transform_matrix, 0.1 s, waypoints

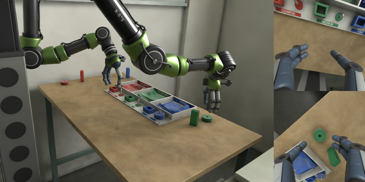R 671 -305 79, 1 0 -100, -51 -86 0, 67, tips 0 -43 146, 12 42 147, -12 41 147. L 358 48 134, 1 -1 -100, 15 -99 2, 59, tips 0 39 146, 12 -38 147, -12 -37 146. Base. Camera -203 -893 513, 56 75 -35, 81 -59 4
right matrix: 0.861 -0.509 0.006 0.671 -0.509 -0.861 0.001 -0.305 0.004 -0.004 -1.000 0.079; gripper: 0.067; thumb: 0.000 -0.043 0.146; index: 0.012 0.042 0.147; middle: -0.012 0.041 0.147
left matrix: 0.989 0.151 0.009 0.358 0.151 -0.988 -0.015 0.048 0.007 0.016 -1.000 0.134; gripper: 0.059; thumb: 0.000 0.039 0.146; index: 0.012 -0.038 0.147; middle: -0.012 -0.037 0.146
base: 0.000 0.000 0.000

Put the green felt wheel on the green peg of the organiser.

right matrix: 0.861 -0.509 0.005 0.672 -0.509 -0.861 0.001 -0.306 0.004 -0.004 -1.000 0.079; gripper: 0.068; middle: -0.012 0.042 0.147
left matrix: 0.985 0.172 0.004 0.340 0.172 -0.985 -0.006 0.080 0.003 0.007 -1.000 0.138; gripper: 0.060; thumb: 0.000 0.040 0.146; middle: -0.012 -0.038 0.147
